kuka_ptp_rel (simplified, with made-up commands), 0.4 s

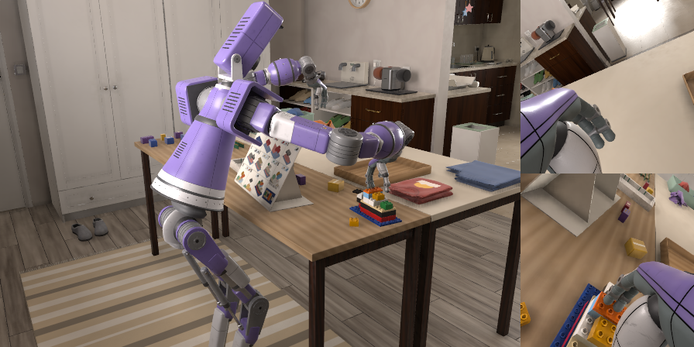R joints 81 63 -60 82 104 -78 -70, 484 -328 926, -2 -12 -99, 13 98 -12, 76, tips 15 1 124, 23 93 125, 6 93 126, -10 41 66. L joints 119 34 -82 57 61 -77 48, 702 289 1115, 0 0 -100, -91 -41 0, 43, tips 15 -17 124, 24 -75 125, 6 -75 125, -10 -40 66. Torso joints 454. Base. Camera -704 -1502 1498, 49 82 -30, 85 -52 -3

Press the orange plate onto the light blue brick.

R: PTP_REL {A1 2.44, A2 -5.97, A3 -0.16, A4 -9.43, A5 -1.84, A6 -2.65, A7 -3.04}
R: GRIP(76.9)
L: PTP_REL {A1 0.02, A2 0.10, A3 0.00, A4 0.22, A5 -0.02, A6 -0.07, A7 0.11}
L: GRIP(43.5)
